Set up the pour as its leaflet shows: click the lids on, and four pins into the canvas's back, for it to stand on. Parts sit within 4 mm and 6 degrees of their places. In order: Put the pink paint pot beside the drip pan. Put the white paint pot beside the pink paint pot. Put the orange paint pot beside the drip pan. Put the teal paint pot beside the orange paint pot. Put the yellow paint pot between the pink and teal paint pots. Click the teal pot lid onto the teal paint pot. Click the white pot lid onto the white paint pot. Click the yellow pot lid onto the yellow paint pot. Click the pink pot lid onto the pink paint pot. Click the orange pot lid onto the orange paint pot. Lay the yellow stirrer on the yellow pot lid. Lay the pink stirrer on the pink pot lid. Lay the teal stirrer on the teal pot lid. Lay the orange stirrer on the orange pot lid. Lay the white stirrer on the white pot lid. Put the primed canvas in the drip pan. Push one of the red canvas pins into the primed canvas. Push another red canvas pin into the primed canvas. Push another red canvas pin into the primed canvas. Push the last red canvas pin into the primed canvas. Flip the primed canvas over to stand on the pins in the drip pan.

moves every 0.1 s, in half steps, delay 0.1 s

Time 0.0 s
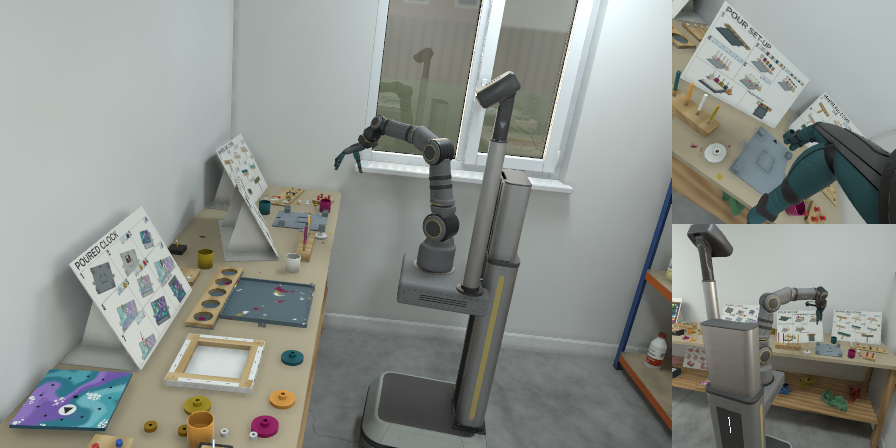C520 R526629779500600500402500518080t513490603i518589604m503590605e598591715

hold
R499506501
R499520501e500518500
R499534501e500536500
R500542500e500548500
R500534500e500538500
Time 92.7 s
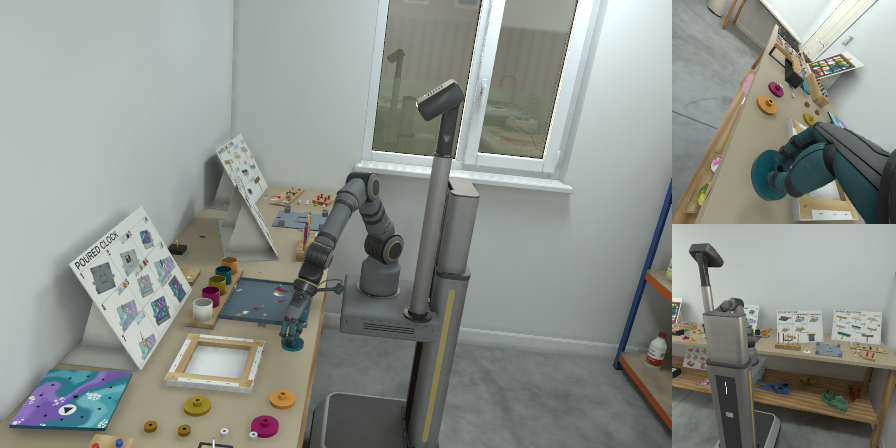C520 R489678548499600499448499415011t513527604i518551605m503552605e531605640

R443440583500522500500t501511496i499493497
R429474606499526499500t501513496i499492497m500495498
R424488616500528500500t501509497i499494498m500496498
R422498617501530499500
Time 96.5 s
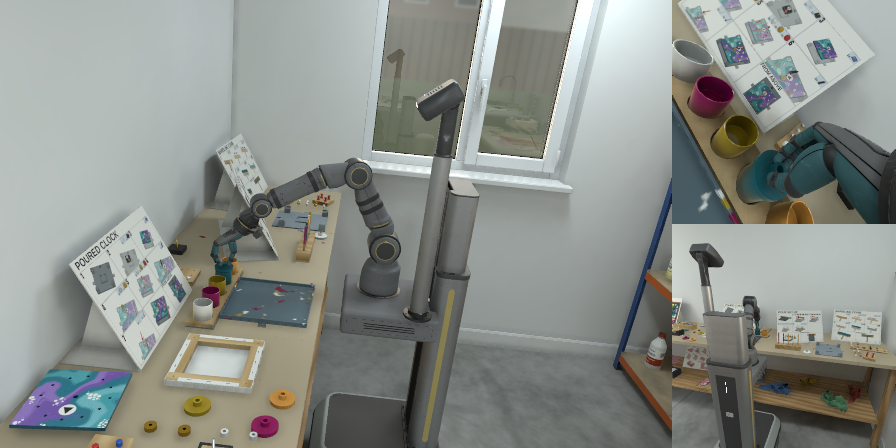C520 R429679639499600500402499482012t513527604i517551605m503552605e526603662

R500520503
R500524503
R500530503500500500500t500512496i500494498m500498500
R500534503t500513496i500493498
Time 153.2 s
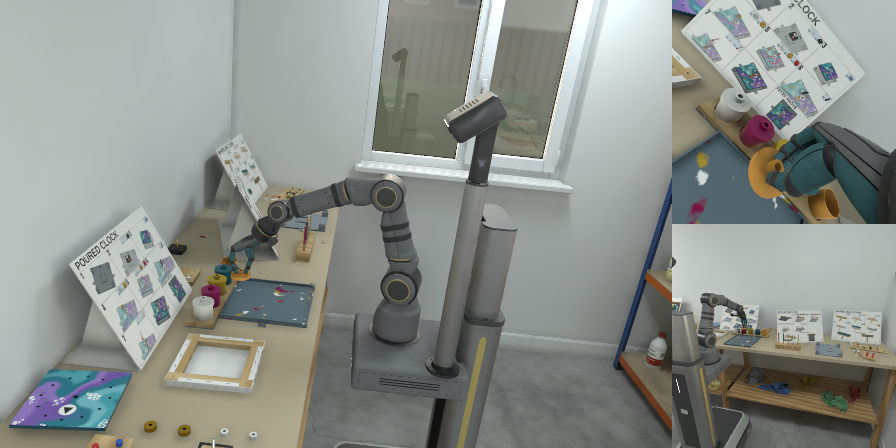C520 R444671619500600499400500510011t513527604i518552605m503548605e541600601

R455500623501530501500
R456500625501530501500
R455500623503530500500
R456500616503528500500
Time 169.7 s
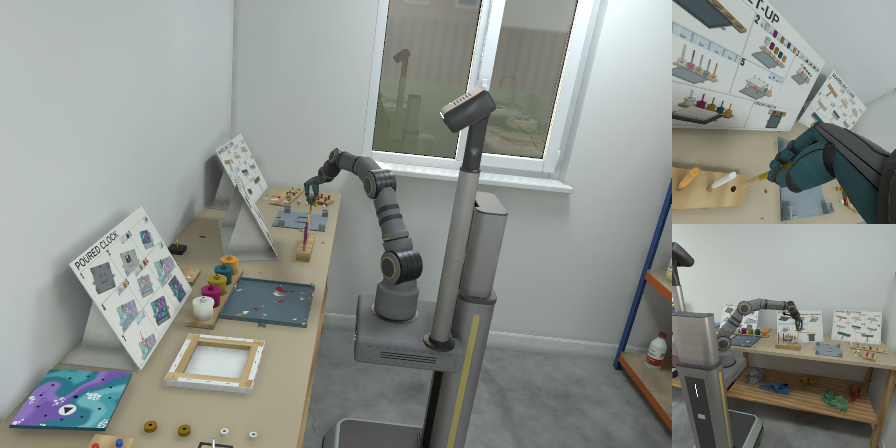C520 R491650744500600500420500560000t513531605i518541605m503543606e545609659

R458424425500488500500
R446460401500486500500
R439486386500482500500i499499500m501496498
R436496380500480500500
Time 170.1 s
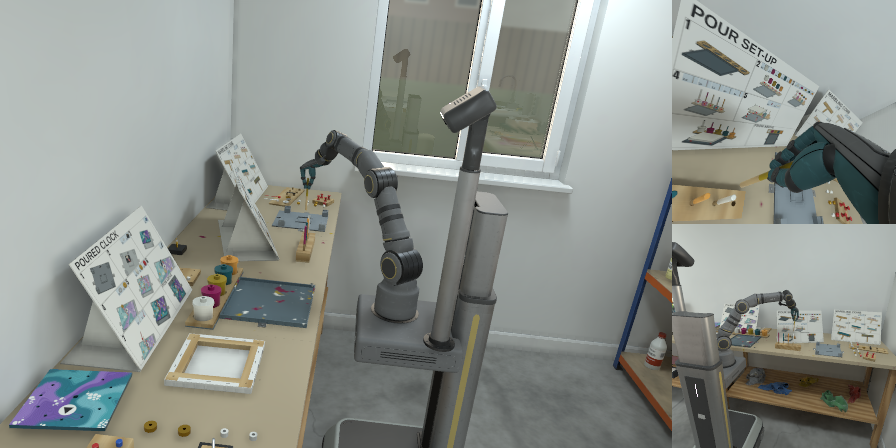C520 R485637733500600501416500555000t513531605i518541605m503543606e545606654

R436498383499480499500
R435500381497482500500
R436500380497482500500
R436500380500482500500
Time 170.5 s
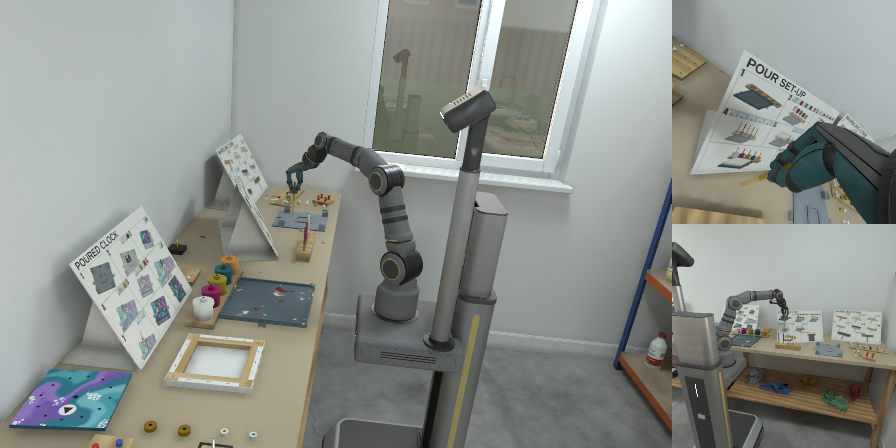C520 R473637710500600500410500544000t513531605i517541605m504543606e549600641

R436500380500480500500
R436500383500480500500
R436500383499480499500
R436500383500480500500
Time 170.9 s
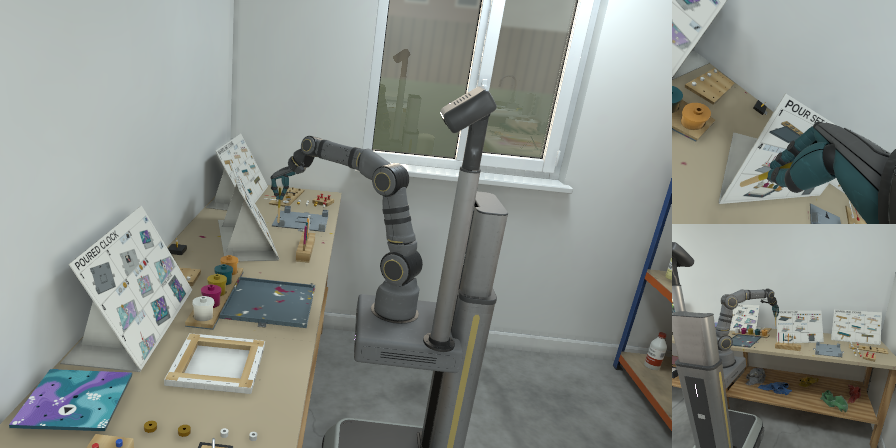C520 R463637691500600501406500534000t513531605i517541605m504543606e550599637

R436500383499482501500
R437500382499482501500
R437500382499482501500
R436500380500480500500
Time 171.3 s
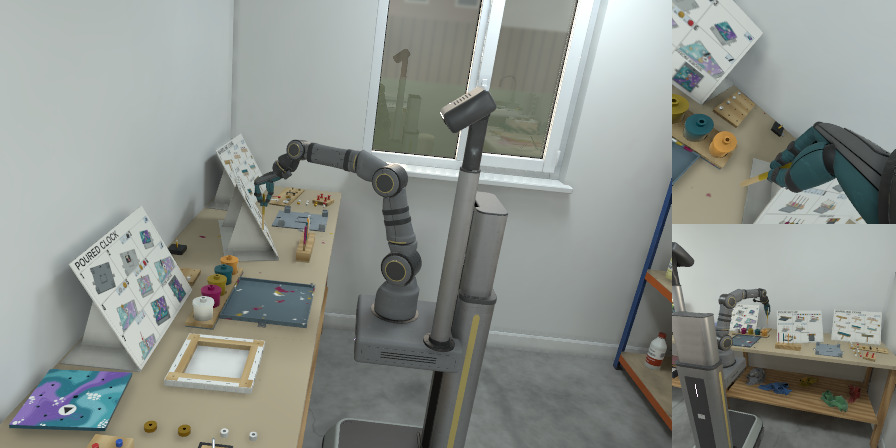C520 R452637670500600500403500523000t513531605i517541605m504543606e549599633

R435500381500480500500
R436498383500480500500
R436500383499482501500
R436502383499482501500
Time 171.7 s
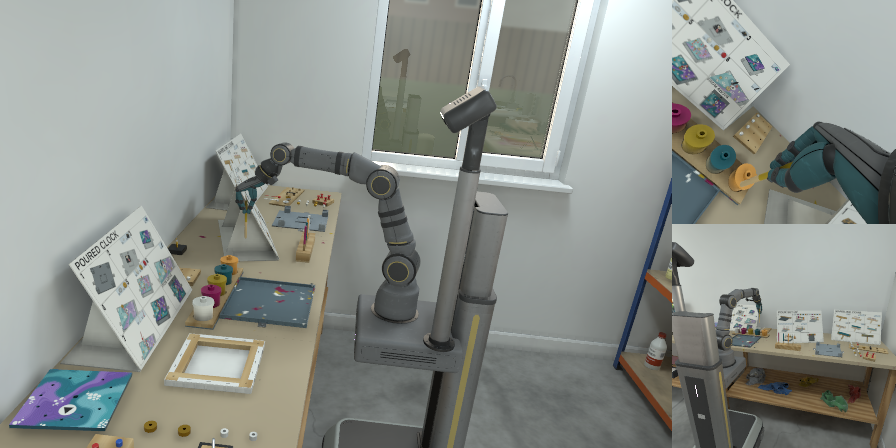C520 R441637648500600501401500511000t513531605i517541605m504543606e543600632

R437512384499482501500
R441526392500482500500
R455554417500486500500
R471576446
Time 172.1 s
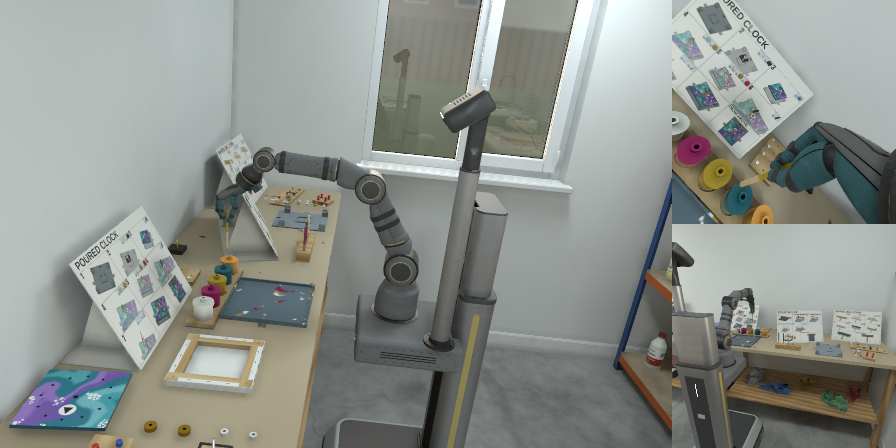C520 R429640625500600500400500499000t513530605i517541605m504543606e531605628

R487574477499496501500
R495552491
R500528500
hold
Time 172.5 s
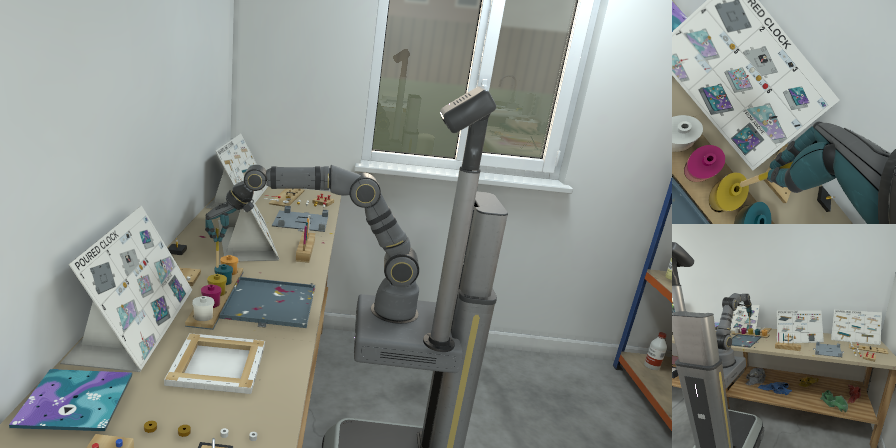C520 R426651620500600500400500496000t513530605i517541605m504543606e531606628

hold
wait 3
R500500503
R501500504
hold
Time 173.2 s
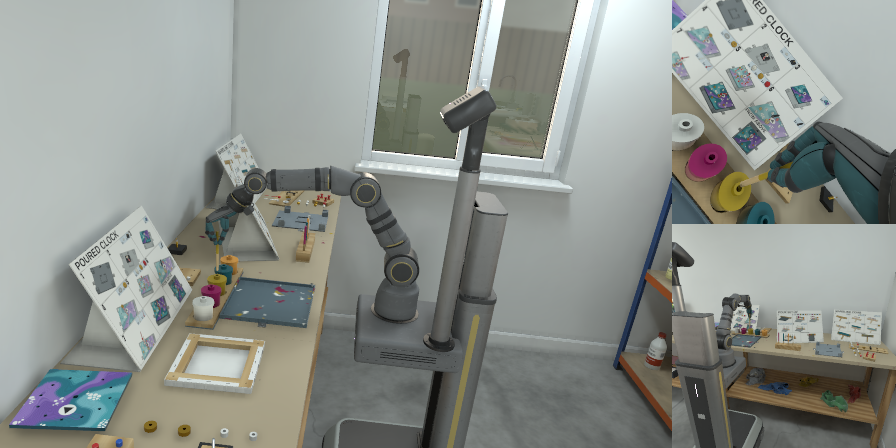C520 R426652620500600500400500496000t513530605i517541605m504543606e531606628

hold
hold
R500510506
R498518510
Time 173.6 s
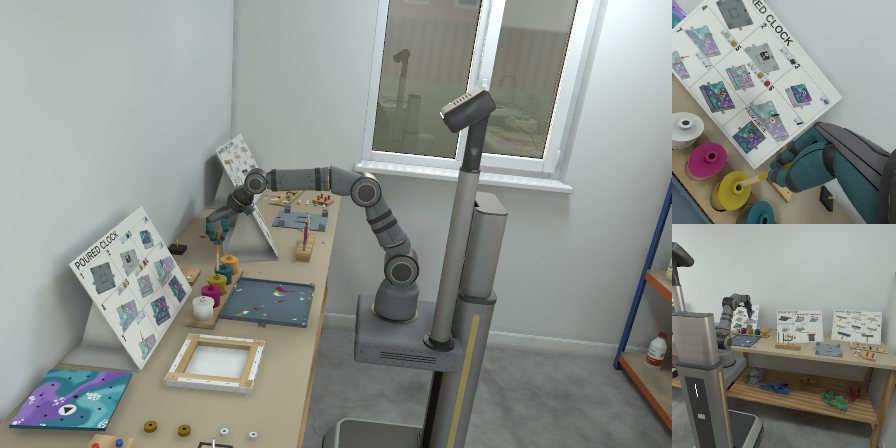C520 R426652621500600500400500496000t513530605i517541605m504543606e531606628

R497522511
R498514507
R500510503
hold
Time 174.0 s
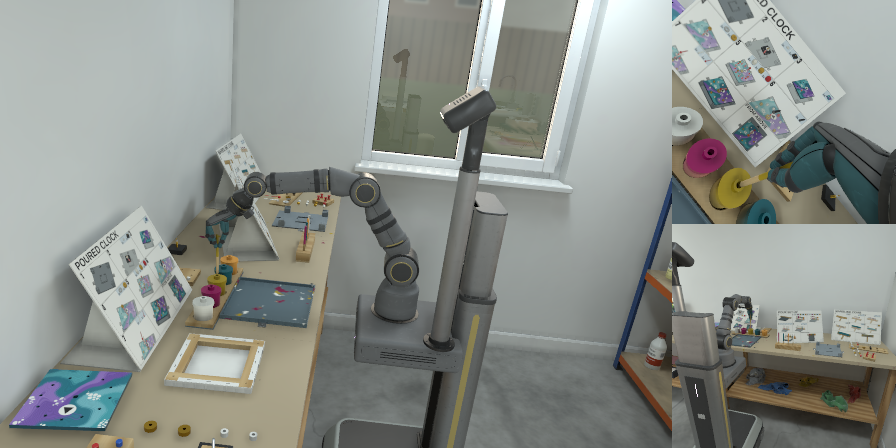C520 R426656622500600500400500496000t513530605i517541605m504543606e531606628

hold
hold
R499504501
R497510500
R499520499
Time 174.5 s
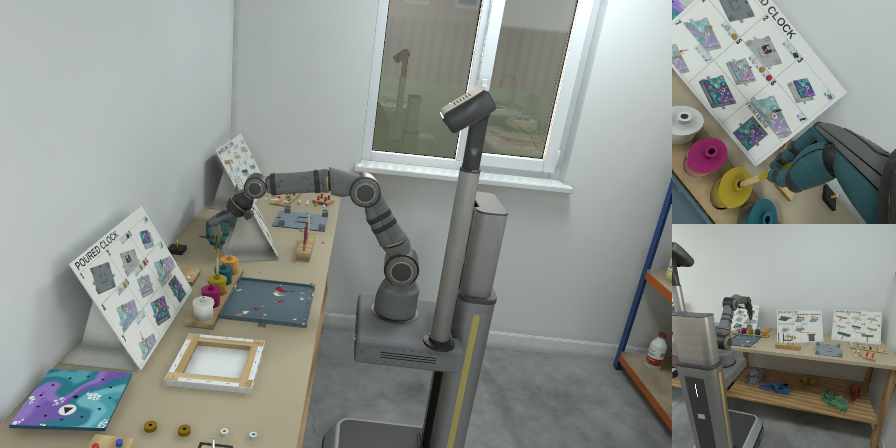C520 R426657622500600500400500496000t513530605i517541605m504543606e530606628

R500528500
R501538499
R501546499
R503554497
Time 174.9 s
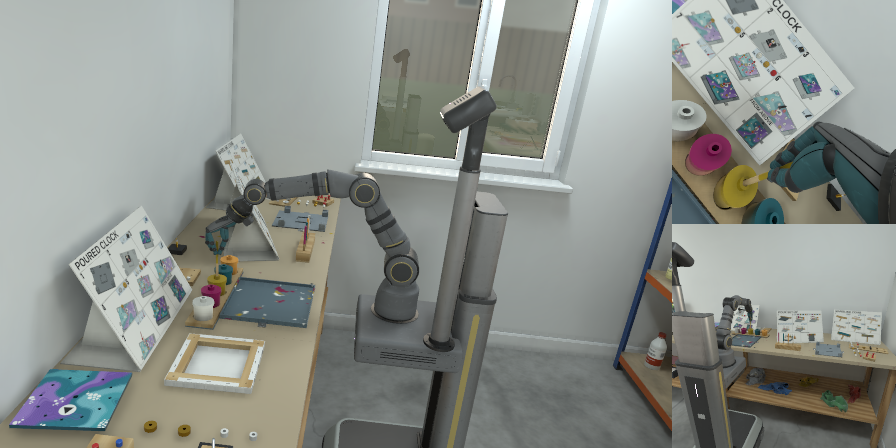C520 R426662622500600500400500496000t513530605i517541605m504543606e530606628

R503556497
R503550497
R500540497
R501524499
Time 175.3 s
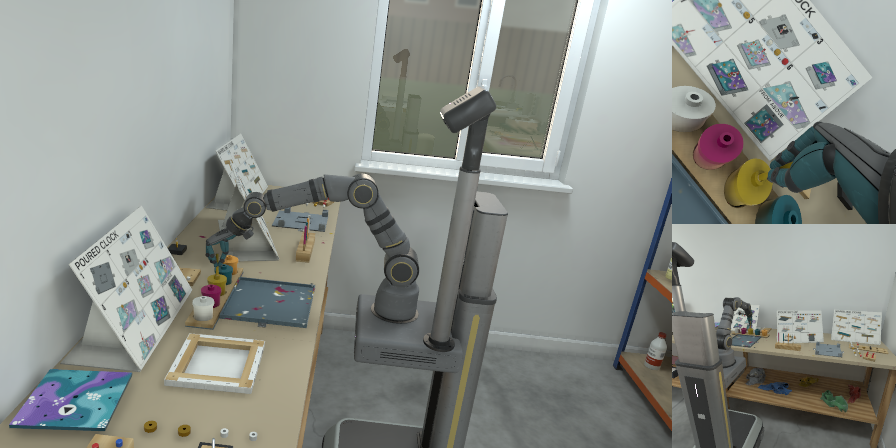C520 R426672621500600500400500496000t513530605i517541605m504543606e529607628

R500512500
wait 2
Rt499504499
Rt500501500m500499500
Rt500499500i500501500m500501500
Rt500499500i500502501m500502500
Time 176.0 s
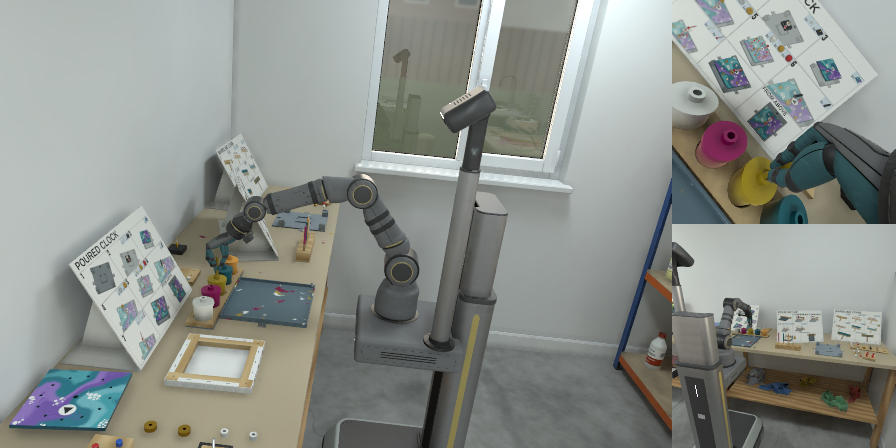C520 R426673621499600500400499496000t513530605i517541605m504543606e529607628

Rt500498500i500503501m500503500
Rt500498500i500505501m500503500
Rt500495499i500509500m500507499
Rt500490499i500515500m500512499
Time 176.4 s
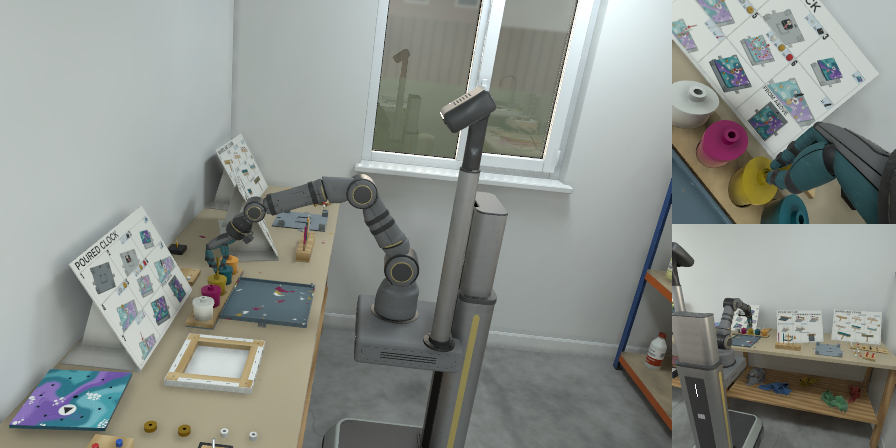C520 R426674621500600500400500496004t513527605i517543606m504546606e529607628

Rt500486499i500518500m500513499
Rt500490500i500515500m500512500
Rt500496500m500507500
Rt500501500
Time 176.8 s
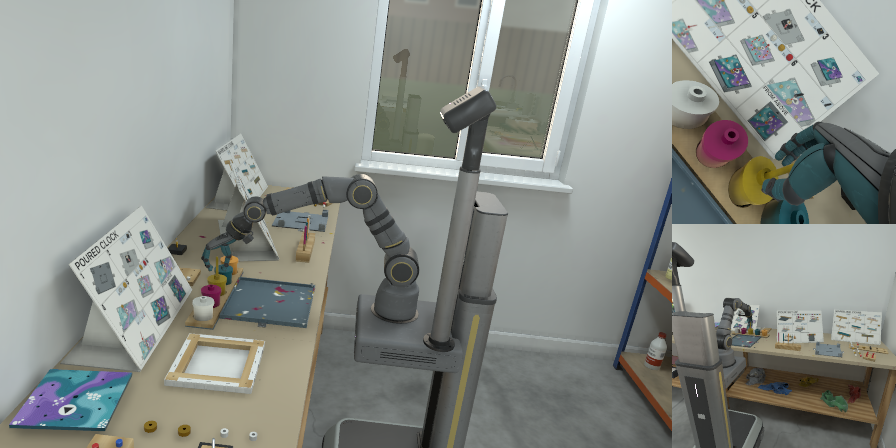C520 R427674621500600500400500496033t513515604i517561606m504560605e529607628

hold
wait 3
R500496500
R500486500
R499468501
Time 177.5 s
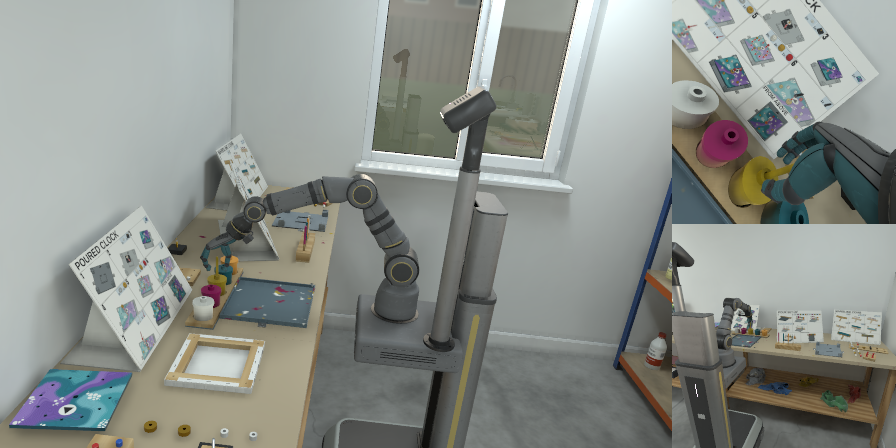C520 R427673621500600500400500496033t513517604i517562606m504562605e529607628

R500432503
R504404507500502500500
R526412536500508500500
R551444570500516500500
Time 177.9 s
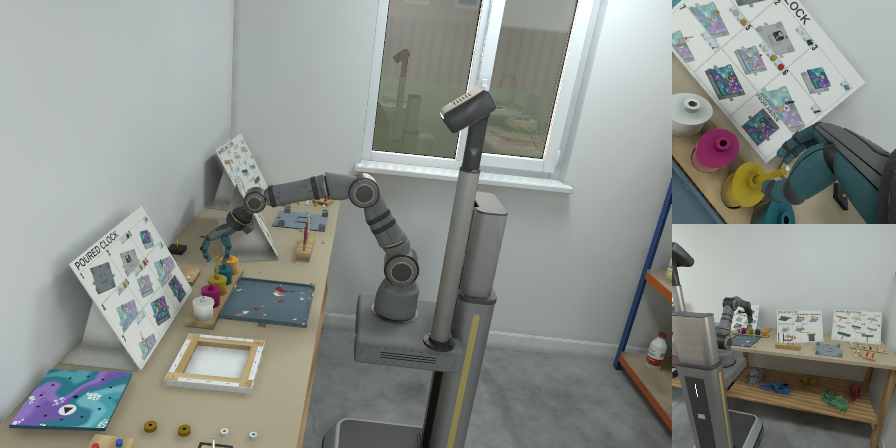C520 R427661621499600500400499497033t513517604i517562606m504562605e532605628

R572476599500522500500
R580492608499526499500
R581498610500528497500
R581500610500528497500
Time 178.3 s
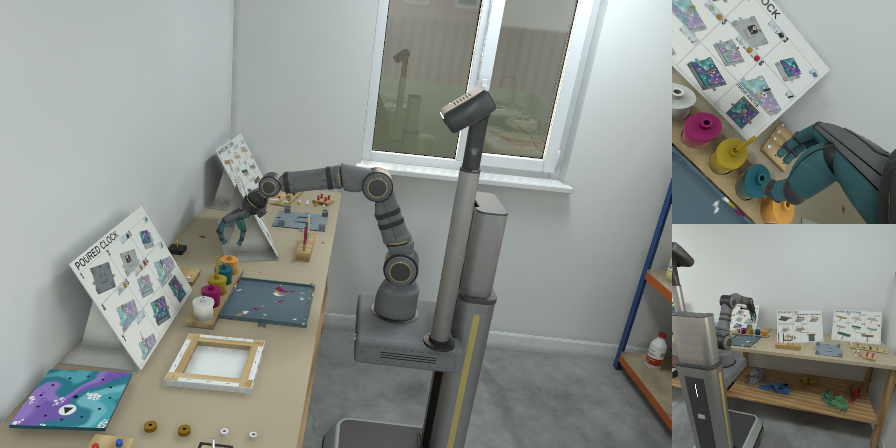C520 R439657638499600500401499510033t513517604i517562606m504562605e544600630

R581500610501526499500
R580500611500526500500
R581500610500526500500
R580500611500528497500
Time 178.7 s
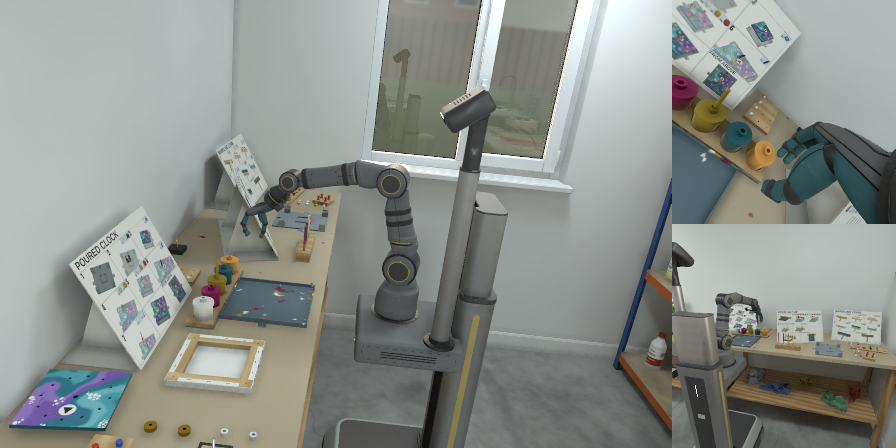C520 R453657657499600500404499526033t513517604i517563606m504562605e554597630

R581500610500528497500
R580500611500528497500
R581500610501526499500
R581500610501526499500
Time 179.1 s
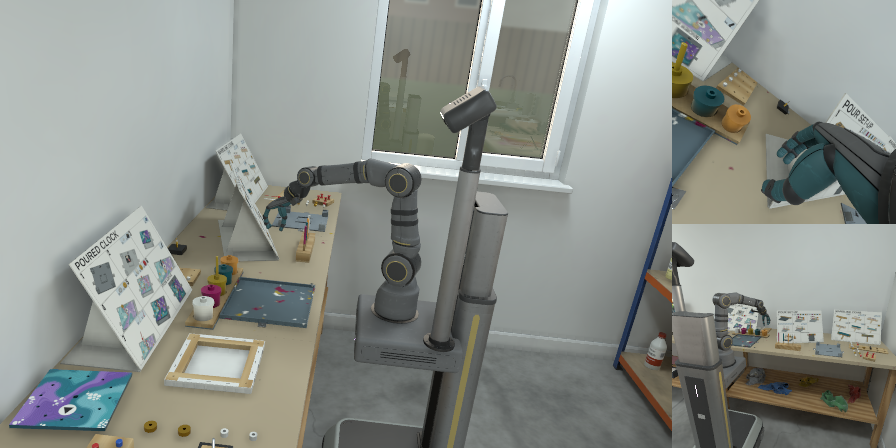C520 R466657674500600500408500540033t513517604i517562606m504562605e559597629

R581500610500526500500
R580500608499526499500
R576500604499526499500
R567502593501524499500
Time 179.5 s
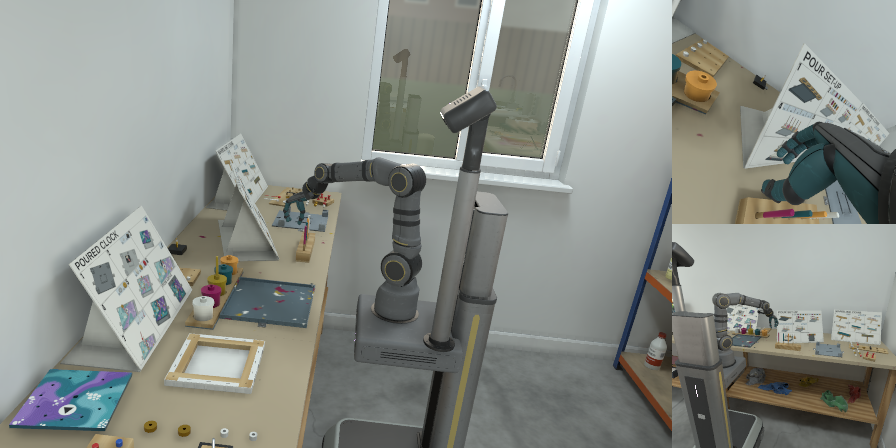C520 R482657696500600499417500556033t513517604i517563606m504562605e561597631

R547510565501516499500
R525520537501508499500
R509518513
R501512504500502500500
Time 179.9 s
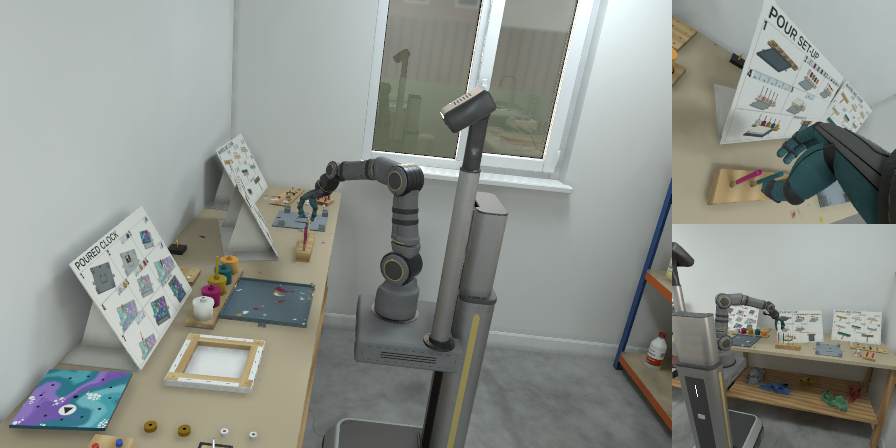C520 R490658707500600499423501563033t513517604i517563606m504562605e560597633

hold
hold
hold
hold
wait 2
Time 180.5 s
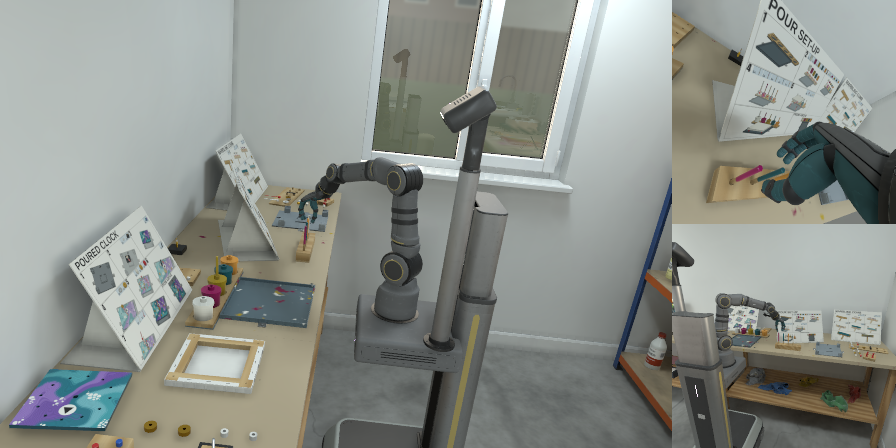C520 R490660707500600499423501564033t513517604i517563606m504562605e559597633

R497500500
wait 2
R491520490t499504500i500495500m500495500
R486542481501500501500t500504500i500496499m500499500
R486560481t500502500i500497500m500499500
R492560491i500498500m499500500
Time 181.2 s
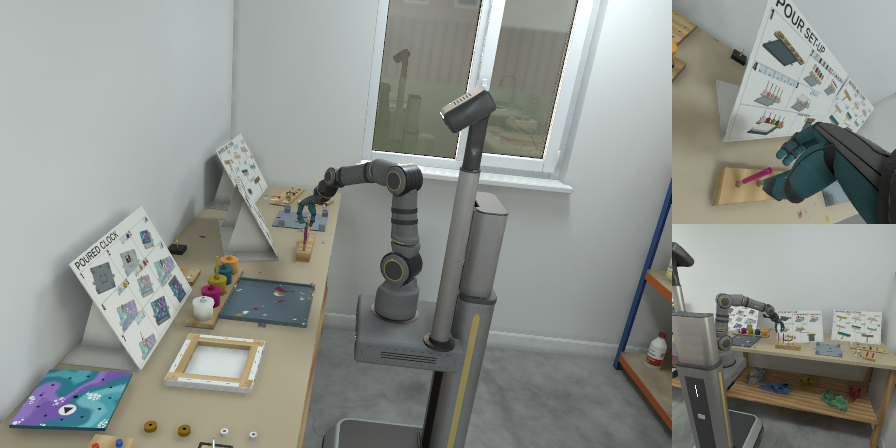C520 R488666705500600500423500564027t513520604i517559605m504560605e559597633

R497552497t500503500i500497500m500498500
R499538501t500499500i500499500m499500500
R500522500t500504500i500497500m500499500
R499510501t499500500i500501500m500498500
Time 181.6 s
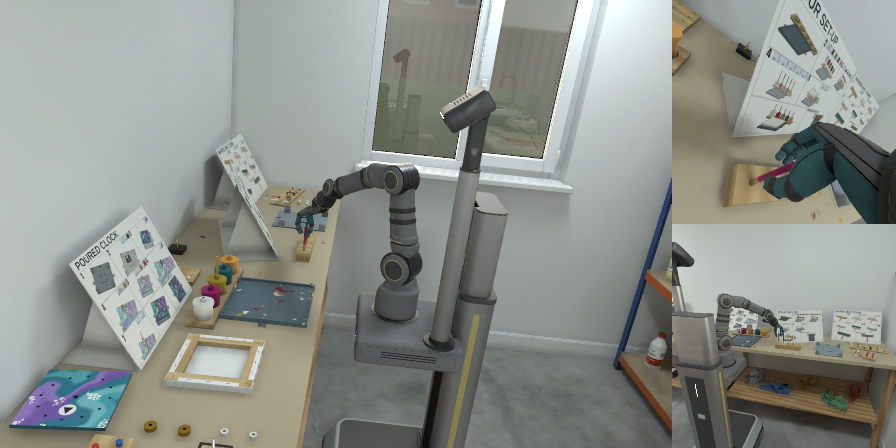C520 R488673705500600500423500564025t513521604i517557605m503560605e557597634

R500504500
Rt500499500
hold
hold
Rt500502500i500497500m500497500
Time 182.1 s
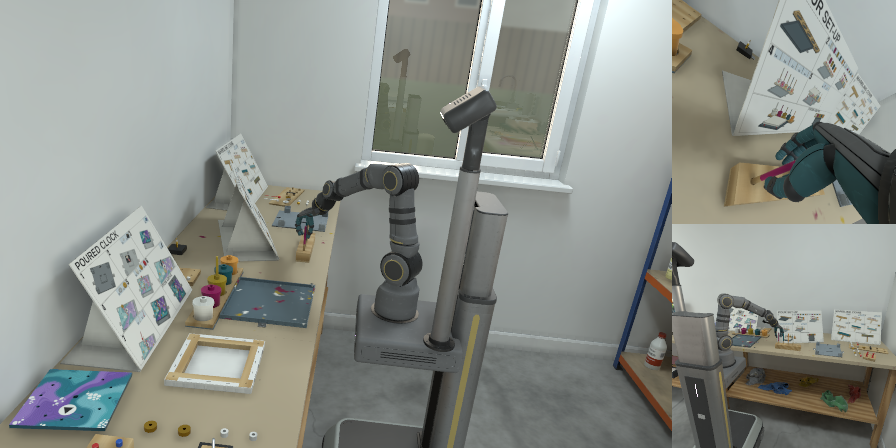C520 R488674705500600500423500564024t513521604i517558605m503557605e557597634

Rt500504500i500495500m500495500
Rt500504500
Rt500504500i500495500m500495500
Rt500504500i500495500m500495500
Rt500504500i500495500m500495500
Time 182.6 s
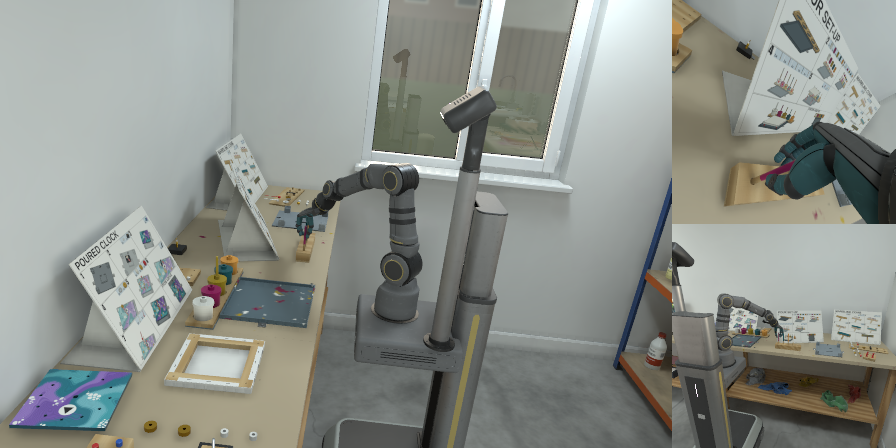C520 R488674705500600500423500564014t513525604i517552605m503552605e557597634

Rt500504500i500494500m500495500
Rt500504500i500494500m500495500
Rt500504500i500494500m500495500
Rt500504500m500495500
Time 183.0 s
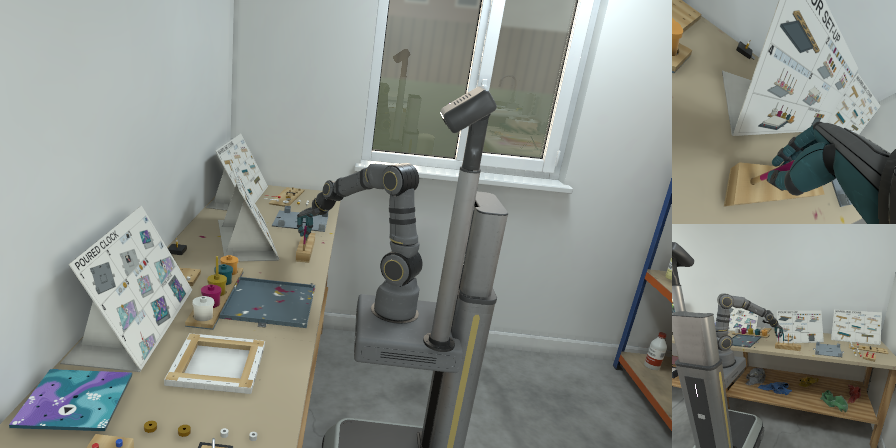C520 R488674705500600500423500564004t513529604i517546606m503546605e557597634

Rt500501500m500499500
Rt500504499i500497499m500499499
Rt500504498
Rt500506499i500496499m500497499
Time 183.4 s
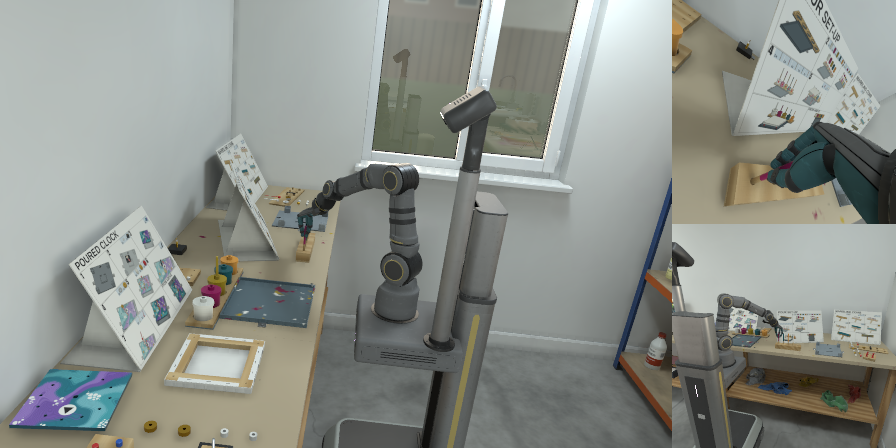C520 R488674705500600500423500564001t513530605i517543606m503545606e557597634

Rt500505499m500496499
hold
hold
hold
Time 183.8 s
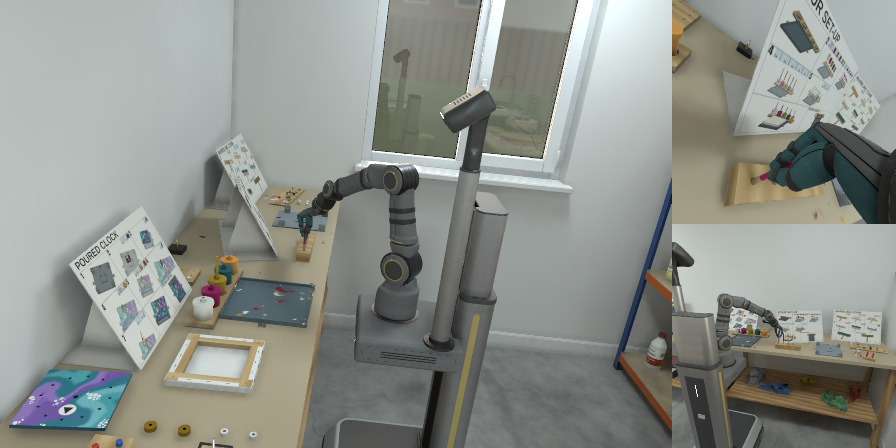C520 R488674705500600500423500564000t513531605i518541605m503544606e557597634

R499478501
R499454501
R497424500
R499406499
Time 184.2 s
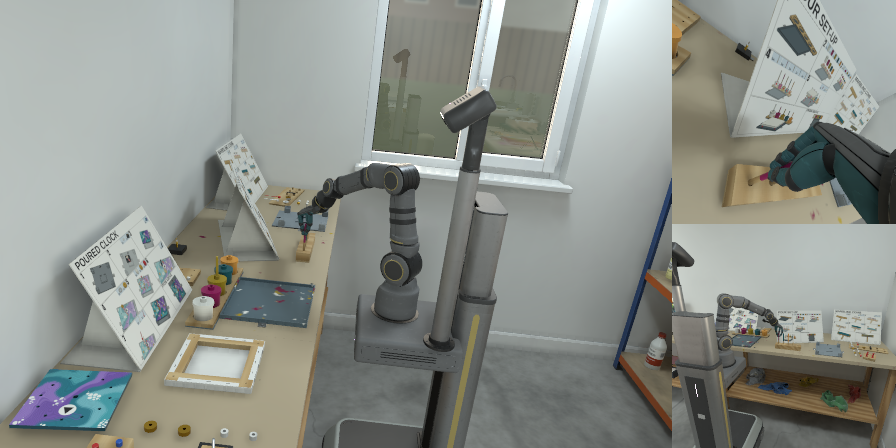C520 R488671705500600500423500564000t513531605i518541605m503544606e557597634

R497386500
R497374497
R486376481500494497500
R471390456501488499500
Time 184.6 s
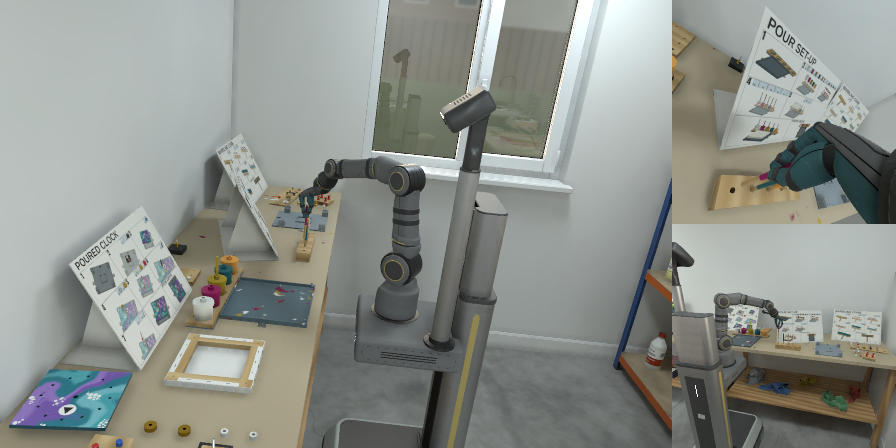C520 R488649704500600500423500564000t513532605i518541605m503544606e562597631

R451426423500480500500
R436462401500476500500
R427488388499474499500
R426498384499472499500
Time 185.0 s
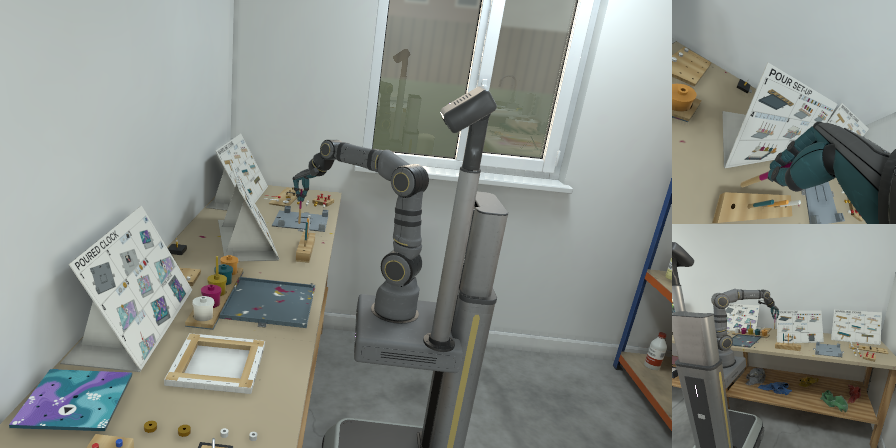C520 R481637693500600501417499556000t513532605i518540605m503544606e563596629

R426500384499472501500
R426500384499470501500
R426500384500472500500t499505498m501496498
R426500384500472500500
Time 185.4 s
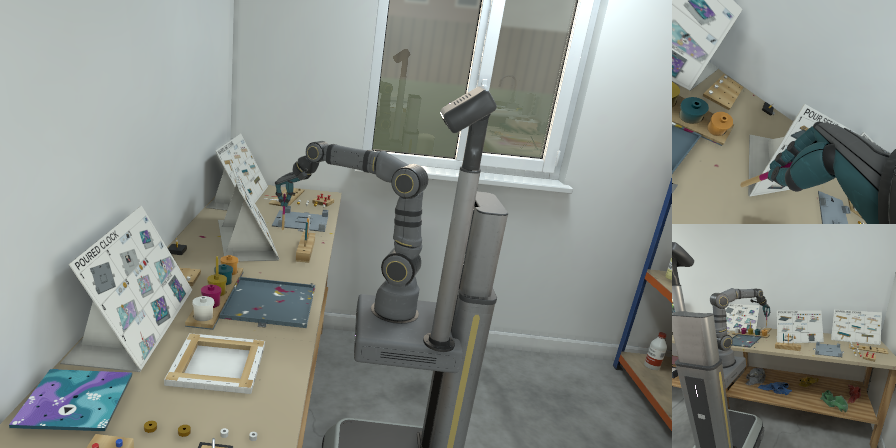C520 R468636672500600501409500541000t513532605i518540605m503544606e562596628

R426500384500472500500
R426500384499470501500
R424500385499470501500
R426500384499472501500
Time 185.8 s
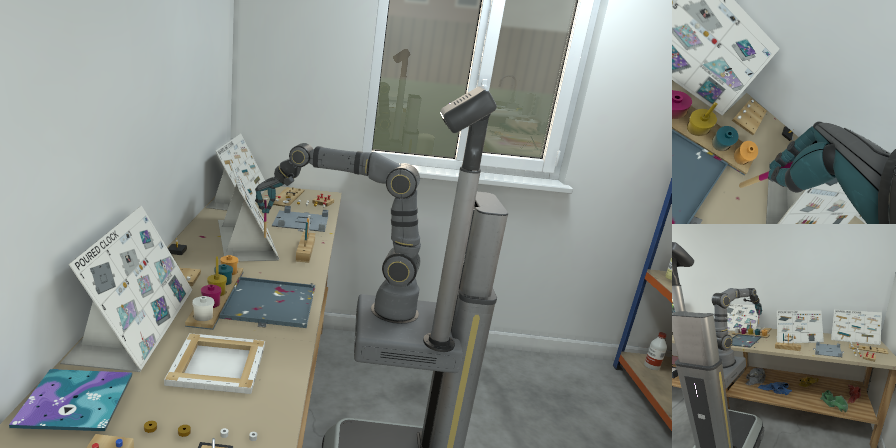C520 R455636651501600501403500524000t513532604i518540605m503544606e557597628

R426500384500472500500
R426500384500472500500
R426500384499472501500
R427502385499472501500
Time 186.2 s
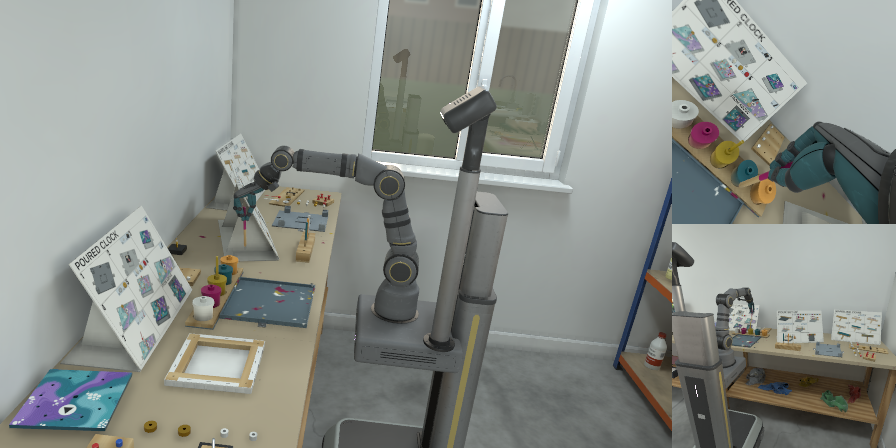C520 R442636630501600501400501507000t513532604i518540605m503544606e546599628

R429512387499472501500
R432528394500474500500
R445556418499478501500
R465578446499486501500
